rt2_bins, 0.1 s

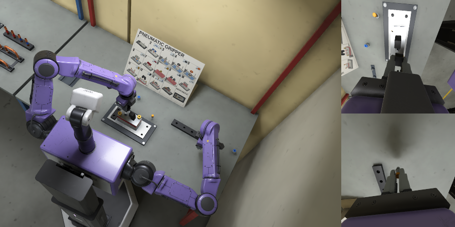R 383 -432 101, 0 0 -100, -100 2 0, 12. L 366 -10 188, 0 0 -100, -98 21 0, 19. Base. Camera -275 -341 1547, 46 8 -88, 40 -91 13

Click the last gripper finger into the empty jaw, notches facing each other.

0 128 128 128 128 128 128 254 128 128 122 128 128 130 254 128 128 128
